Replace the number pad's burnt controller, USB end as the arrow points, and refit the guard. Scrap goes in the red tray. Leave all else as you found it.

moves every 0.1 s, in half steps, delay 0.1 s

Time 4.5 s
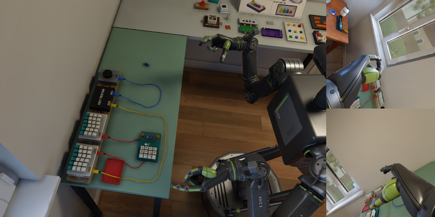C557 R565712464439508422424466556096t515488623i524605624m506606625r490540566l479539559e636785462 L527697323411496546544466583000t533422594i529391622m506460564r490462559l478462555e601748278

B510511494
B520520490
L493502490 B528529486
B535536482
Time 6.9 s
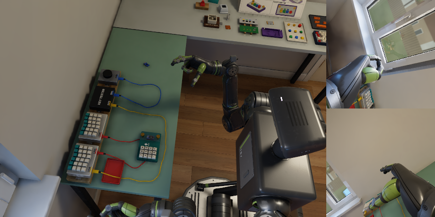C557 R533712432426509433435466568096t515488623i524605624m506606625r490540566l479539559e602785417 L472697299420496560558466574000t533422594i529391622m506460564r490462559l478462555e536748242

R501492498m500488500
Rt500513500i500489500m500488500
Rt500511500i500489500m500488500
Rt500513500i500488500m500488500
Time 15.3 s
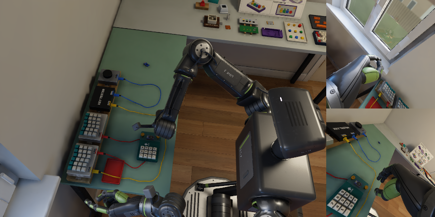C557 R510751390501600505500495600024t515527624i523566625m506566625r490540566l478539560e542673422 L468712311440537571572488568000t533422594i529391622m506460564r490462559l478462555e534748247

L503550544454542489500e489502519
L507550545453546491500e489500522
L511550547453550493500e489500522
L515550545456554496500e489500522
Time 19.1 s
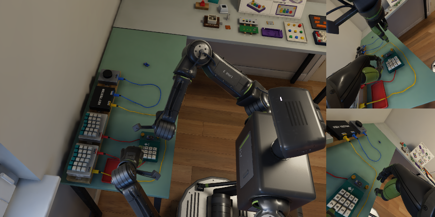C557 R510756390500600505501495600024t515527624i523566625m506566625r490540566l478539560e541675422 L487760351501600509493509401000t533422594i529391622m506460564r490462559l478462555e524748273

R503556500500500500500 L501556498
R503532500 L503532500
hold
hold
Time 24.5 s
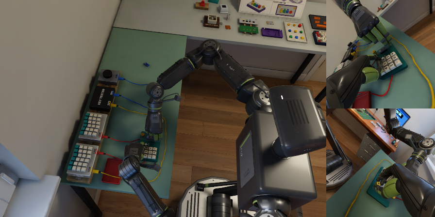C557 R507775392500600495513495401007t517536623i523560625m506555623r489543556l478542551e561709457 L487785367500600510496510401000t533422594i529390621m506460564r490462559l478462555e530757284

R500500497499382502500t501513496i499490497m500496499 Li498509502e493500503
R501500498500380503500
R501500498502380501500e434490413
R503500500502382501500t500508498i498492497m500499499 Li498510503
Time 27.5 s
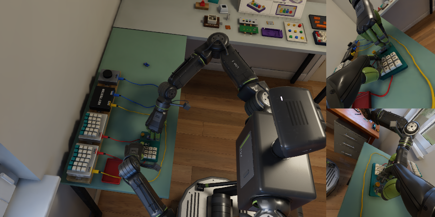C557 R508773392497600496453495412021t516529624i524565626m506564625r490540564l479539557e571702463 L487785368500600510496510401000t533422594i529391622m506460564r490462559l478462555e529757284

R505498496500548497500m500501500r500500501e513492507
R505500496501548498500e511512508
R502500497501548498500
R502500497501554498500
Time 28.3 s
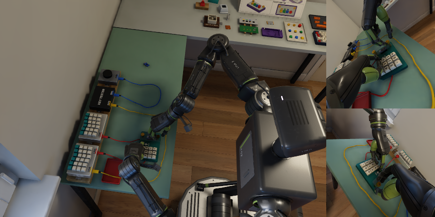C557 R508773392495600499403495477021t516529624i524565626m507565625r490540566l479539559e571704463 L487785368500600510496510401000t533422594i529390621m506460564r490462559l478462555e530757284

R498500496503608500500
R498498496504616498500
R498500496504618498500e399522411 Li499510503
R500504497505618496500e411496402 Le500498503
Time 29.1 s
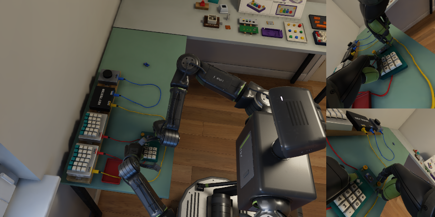C557 R508774391499600505487495599022t511528624i524565625m507565625r490540566l479539559e537701430 L487785367500600510496510401000t533422594i529390621m506460564r490462559l478462555e530757284

R497500500500522500500t506501501
Rt508501501
Rt510501501
Rt506502500i500495500m500496500 Li499510503
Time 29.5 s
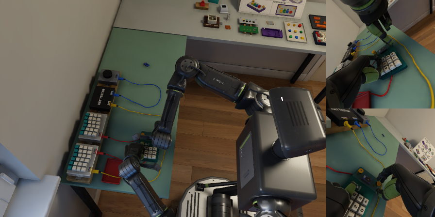C557 R508774391500600506504494600023t513527625i523565625m507565625r490540566l479539559e535699425 L487785367500600509496509401000t533422594i528390621m506460564r490462559l478462555e529757284

Rt502502500
Ri500495500m500495500
Rt500503499i500499500m499500500
Rt501510498i500497499m500498499r500500499l500500499 Li499511503
Rt501516495i499494497m500496497r500500497l500500497
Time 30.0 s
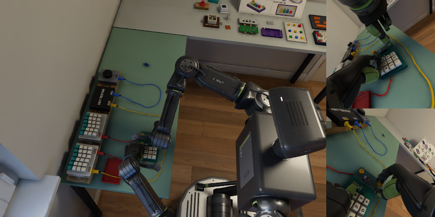C557 R508774391500600505505495600018t515527625i523560626m506561625r490540566l479539559e534699425 L487785367500600509496509401000t533422594i529390621m506460564r490462559l478462555e529757284

R502500501500486500500t502519494i499492497m500494497l501500497
R503500502498440499500r500500497e513476519
R505500503497400500500i499493498r500500497l501501498 Li499512504
R507500505499384502500l500500498
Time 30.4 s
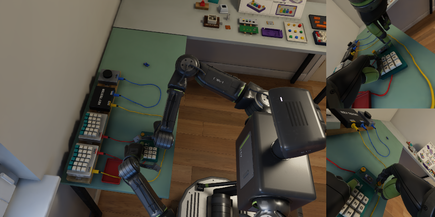C557 R507774390499600505486495599015t517529624i524559625m506560624r490540563l479539556e536697427 L487785367500600510496510401000t533422594i529389621m506460564r490462559l478462555e529757284

R508500503500380500500r500500497l500500498e552472572
R510502503498380499500r500501497l500500498e571502593
R510500503497380500500l500501498e597530616 Li498513504
R511500505499380502500t490513496m500492497r500501498l500501498e608524607 Li498514505
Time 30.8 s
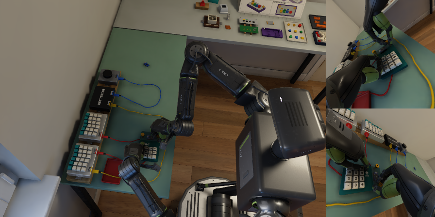C557 R507775390495600502415495553009t527534623i523554623m506562625r490540559l479540554e547693442 L487785367500600510496510401000t533422594i530389621m506460564r490462559l478462555e529758284

R510498503498382503500t496506498r500501498e602500578
R508498503498392503500t496506498i500498499l500501498e582480551
R504498501496400502500m499492497r500501499e546458518 Li498512504
R503496500496422502500t496506498i499497499m499491497r500501499 Li498511503
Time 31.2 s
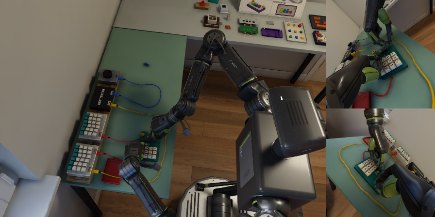C557 R509775391495600499407495463001t521542621i523554623m506562624r490542557l478541551e568691459 L487785368500600510496510401000t533422594i529391622m506460564r490462559l478462555e529757284

R500496500496450502500e501464488
R499496502499466502500t497507498r500501499 Li498510503
R499496502499472502500t497507498 Li498511503
R496496502500472503500t496503499i501500500m500494498e501510506 L502516494
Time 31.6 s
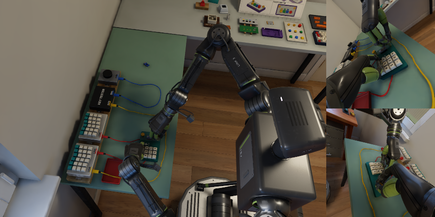C557 R509775391496600497426495433000t520542621i522553623m505560625r490543556l478541551e568686458 L487785368500600510496510401000t533422594i529390622m506460564r490462559l478462555e529758284

R496498502500470503500t496504499i500500501m500493498
R497498500500470503500t496506498i500499500
R497498500499468502500t496507497i500498499m500493497e512560521
R496498502500454500500i500498499e506574516
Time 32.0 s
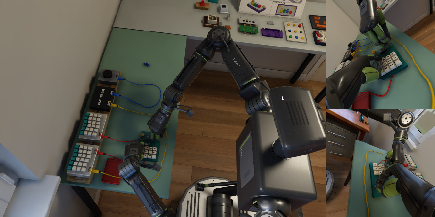C557 R509775391497600496442495419000t521542622i522553623m505559625r490543556l478542551e569691460 L487785368500600510495510401000t533422594i529390622m506460564r490462559l478462555e530757284

R496498502502436501500t496507497i500498500m500493497e493580507
R496498502499426502500t495508497m500492497
R496498502499414502500i499498499
R494500501499396502500t494505498i499498499
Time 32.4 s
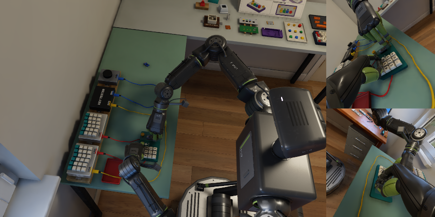C557 R509775391499600495482495402000t522544621i523552623m505558625r490543556l478542551e567706461 L487785368500600510496510401000t533422594i529391622m506460564r490462559l478462555e529758284

R494500501499384502500t494502500i500498500m500494498e410518433
R494500501499380502500t493498501i500498500m501496498
R493500500500380503500t492496502i500498500m501498499e416504415 Li499510503
R494502498500380503500t492495502e424494411
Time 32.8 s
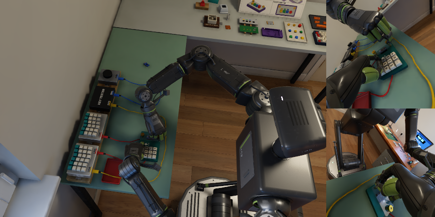C557 R509774392503600495560494420000t524546620i523555625m506556625r490543556l478542551e551710449 L487785368500600510496510401000t533422594i529391622m506460564r490462559l478462555e529757284

R495502497500382503500t491494503i500498500m500499500r500500502l501500502
R493502495500384503500t491493503i500498499r500499502e448488421
R495502494502422501500t491492503i500499499m499500500l501499503
R497502493503476500500t491488503i500503499m500503500r499500503l501499504
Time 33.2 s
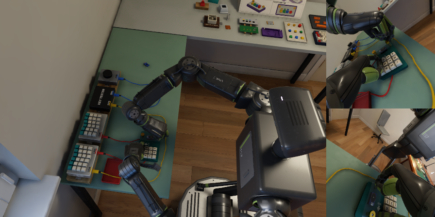C557 R509774393505600499600495494000t524546621i524557626m507557625r490543557l478541552e538708432 L487785368500600510496510401000t533422594i529391622m506460564r490462559l478462555e529758284

R499500494500536500500t491484503i500507500m500506500r500499505l501497504 Li498509503
R499498494502586501500t491483503i500507500m500507500r500499504l500499505e527508544
R501496496503610500500t489483503m500505500l500499504
R502492497501616498500t491489501r500500502e559500579 Le500498503
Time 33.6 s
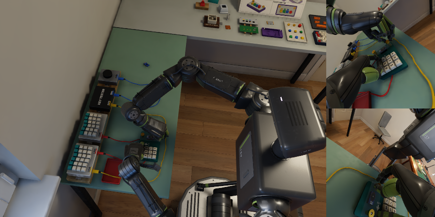C557 R508774392504600498597495476014t521534623i524562625m506563625r490541562l479539557e539709435 L487785368500600510495510401000t533422594i529390621m506460564r490462559l478462555e529757284

R504494501501618498500t497497500r500500502e573498584
R503494502501618498500t501502500r500500502
R503496502501618498500r500500502e589488576 Le499500504
R504498501501616498500
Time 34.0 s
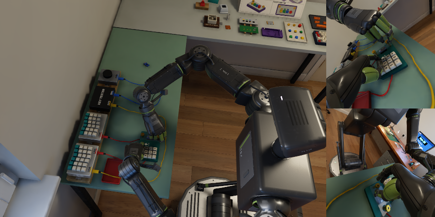C557 R508773391502600495544495410024t513526624i524565625m506565625r490541564l479539559e554708452 L487785367500600510495510401000t533422594i529390621m506460564r490462559l478462555e530757284

R504496498500600500500r500499501
R502496497500580500500e552476527
R502498497500566500500 Le496496502
R502500497500562500500 Li498510503
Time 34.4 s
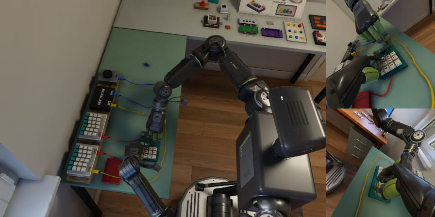C557 R509773391498600495466495406022t515528624i524565625m506565625r490540566l479539559e571702463 L487785368500600510495510401000t533422594i529390621m506460564r490462559l478462555e529758284

R502498497500556500500e515468503
R505498496501550498500e512492504
R503496495501548498500e513516509 Li498510503
R501498496501548498500e510532510
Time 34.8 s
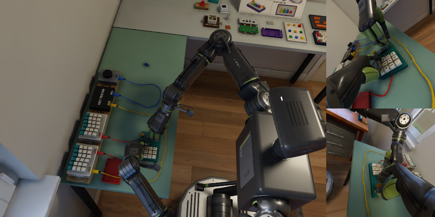C557 R509773391497600496435495424022t515528624i524565625m506565625r490540566l479539559e573698463 L487785368500600510495510401000t533422594i529390621m506460564r490462559l478462555e529757284

R500500497501550498500
R501502498501560498500
R500498497503570500500
R498498496503576500500
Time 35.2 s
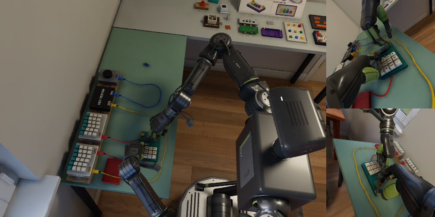C557 R509773391496600498410495456022t515528624i524565625m506565625r490540566l479539559e573704464 L487785368500600510495510401000t533422594i529390621m506460564r490462559l478462555e529757284

R497500498503590500500e431516463 Li499510503
R497502498503608500500
R497500498503616500500e395514420
R498500499504618498500
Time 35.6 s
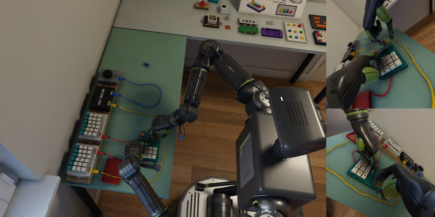C557 R508773391495600501403495522022t515528624i524565625m506565625r490540566l479539559e559709456 L487785368500600510496510401000t533422594i529390621m506460564r490462559l478462555e529758284

R498502499505616496500e409492403 Le499498504
R501506498503616495500e421454397 Le499500504
R499504502504618498500e437432399
R499502502504612498500e456432410
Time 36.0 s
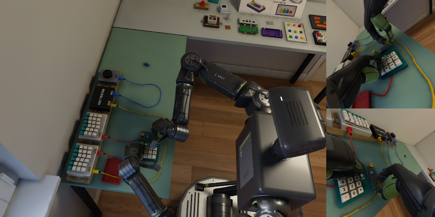C557 R508774391498600504463496593022t515528624i524565625m506565625r490540566l479539559e537703432 L487785368500600510495510401000t533422594i529390621m506460564r490462559l478462555e529757284

R500500500503570500500e478454445
R500500500501526498500
Li498511504
Rt501501500
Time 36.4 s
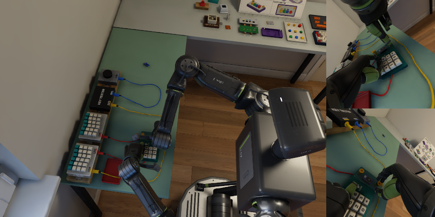C557 R508774391500600506504495600022t514528624i524564625m506565625r490540566l479539559e535697424 L487785367500600510496510401000t533422594i529389621m506460564r490462559l478462555e529757284

Rt501506500i500495500m500495500 Li498511504
hold
Rt500501500i500494500m500495500
Rt500505498i499499499m500500499
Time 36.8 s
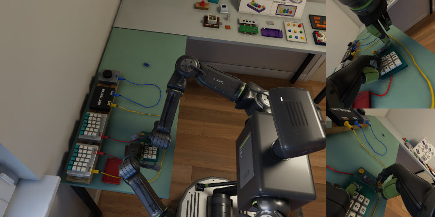C557 R508774391500600505504495600016t515530625i524561626m506561625r490540566l479539559e534697424 L487785367500600510496510401000t533422594i529389621m506460564r490462559l478462555e529757284

Rt501511496i499496498m500497498r500500498l500500499 Li498512503
R502500501t502518494i498493497m500495497r500500497l501500497
R502498501500492500500t502519494m500494497
R502500504499452502500r500500497l501501497
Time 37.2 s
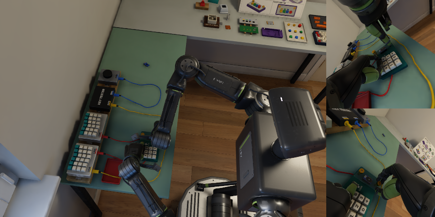C557 R508775391500600505504495600015t515530624i524560625m506560624r490540564l479539557e534697424 L487785367500600510495510401000t533422594i529390621m506460564r490462559l478462555e529757284

R502500504499406502500r500500497l501500497e523472536 Li498512504
R505500503499384502500 Li498513504
R508500503498380499500m499494498r500500497l500500498
R508500503498380499500t495519494l500500498e571508600
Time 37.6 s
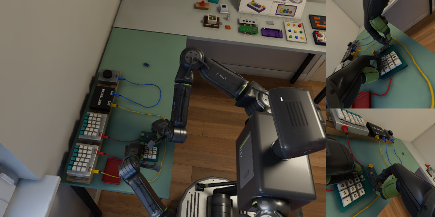C557 R507774390496600503441495580014t524531624i523557624m507562624r490540560l480539554e539693431 L487785367500600510495510401000t533422594i529389621m506460564r490462559l478462555e529757284

R509500504499380502500r500501497l500501498e592526615
R511498505498380503500e606516606
R510498507499382502500i500499500l500501499e606498586 Li498514505
R506498502498388503500t495505498m500493497r499501499e585484556
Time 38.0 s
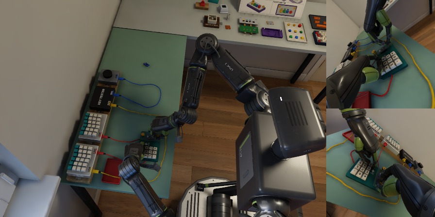C557 R508775391495600500400495505000t522544621i522555623m506561625r491541557l479540552e557695453 L487785368500600510495510401000t533422594i529390621m506460564r490462559l478462555e529757284

R504498501496398502500i500497499m500492497l500501499 Li498513504
R503496502496418502500t495505498r499501499
R500494503498446503500r500501499l500501499 Li498512503
R499494502498464503500
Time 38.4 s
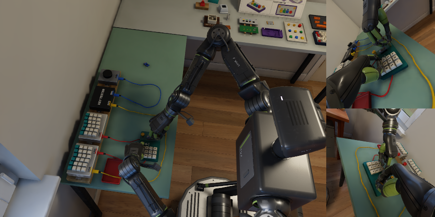C557 R509775391496600497421495439000t521544621i523553623m506561625r490542556l478541551e568686458 L487785368500600510495510401000t533422594i529391622m506460564r490462559l478462555e529757284

R497496500499470502500
R496496502500472503500e500508503
R494496501500470503500
R496496499499470502500
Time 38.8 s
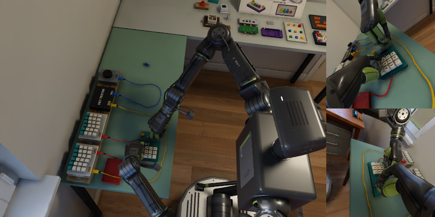C557 R509775392497600497434495425000t521544621i523552623m506560625r490542556l478542551e568686458 L487785368500600510495510401000t533422594i529390621m506460564r490462559l478462555e529757284

R496496499499470502500e512556521
R496496502500456503500e507570517
R496496502500438503500e497578510
R494496501499428502500e480572498
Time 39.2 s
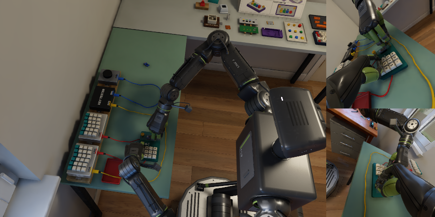C557 R509775392498600496460496409000t522544621i522552623m505559624r490542556l478542551e570698462 L487785368500600510496510401000t533422594i528391621m506460564r490462559l478462555e529758284

R494496501499416502500
R493496500499400502500e431528458
R494498498497386500500e412516437
R492496497496380502500 Li498511503
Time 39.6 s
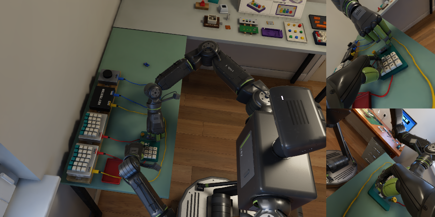C557 R509775392501600496525496403000t522545621i523552623m505559624r490542556l478542551e561709457 L487785368500600510496510401000t533422594i529391621m506460564r490462559l478462555e530757284

R493496495498380503500e412504417
R495498494499380502500e419492410
R495496494499380502500e431488411
R496496492499380502500t494504499i499497499m500494498r500501500e445488419
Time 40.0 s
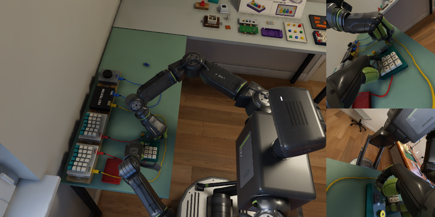C557 R509775393504600498591495459000t523546620i523554623m506558624r490542556l478542551e543710441 L487785368500600510495510401000t533422594i529391621m506460564r490462559l478462555e529758284

R499496492500412500500t494502499i500498499m500496498l500500501e465492443 Li499510504
R499496492500466500500t493495502i500502501m501500500r500499504l501499503
R500496493500524500500t492486503i501507501m501506501r500498508l501498507
R502492494500576500500t491484504i500508501m500507501r500499506l500498504e524504539 Li498510503e498498506
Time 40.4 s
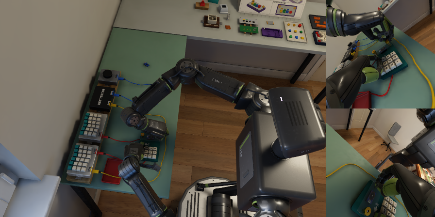C557 R508775393505600501600495503000t524545621i523557625m506559624r490542558l479541553e536708430 L487785368500600510495510401000t533422594i529390622m506460564r490462559l478462555e529757284

R501490496500606500500t490483504m500506501r500499503l500499502e543502563 Li498511503
R502490497500616500500t491489502r500500502l500500502e557500578 Le500498503
R503492500501618498500t497496500m500501500e571498583 Li498510503
R503494500501618498500t501501499r500500502e582496581
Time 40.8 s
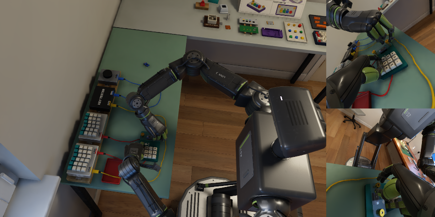C557 R508773392503600497566496425025t513526625i523565625m506565625r490541564l479539558e549708447 L487785367500600510496510401000t533422594i529390621m506460564r490462559l478462555e530757284

R503496500500618500500r500500502l500500502
R503498500500616500500t502502500e590484567 Le496500502
R502496497497604500500
R502496497497584500500
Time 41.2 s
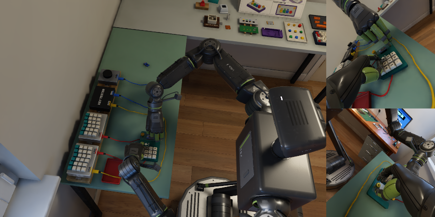C557 R509773392500600496497496400022t515528624i523565625m506565625r490541566l478539559e563707458 L487785368500600510495510401000t533422594i529390622m506460564r490462559l478462555e529757284

R501496496500568500500e536468516
R501498496501562498500
R502498497500558500500
R503496495500552500500e512486504
